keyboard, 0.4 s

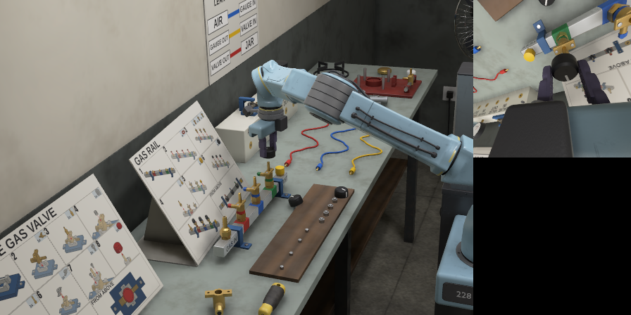R 58 770 1854, 0 100 0, -59 0 -81, 36. Base. Camera 925, -2 39 92, 100 5 0

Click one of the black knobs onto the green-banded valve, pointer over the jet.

> a1 f6 s3 q1 x36
